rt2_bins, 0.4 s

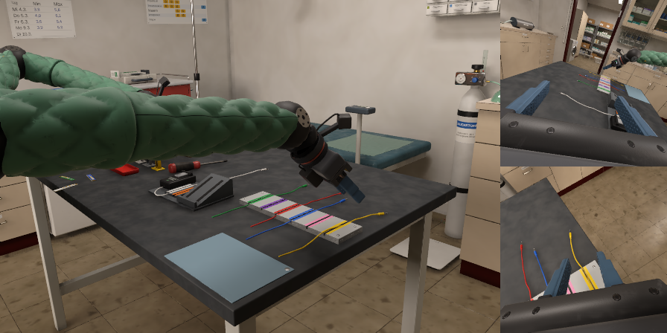R 1033 173 86, 60 34 -73, 49 -87 0, 44. L 575 622 172, 89 -44 -7, -44 -90 5, 110. Camera 958 -649 391, -15 94 -29, 99 15 -3

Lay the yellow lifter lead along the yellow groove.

0 125 124 129 126 128 128 152 129 128 128 128 128 128 0
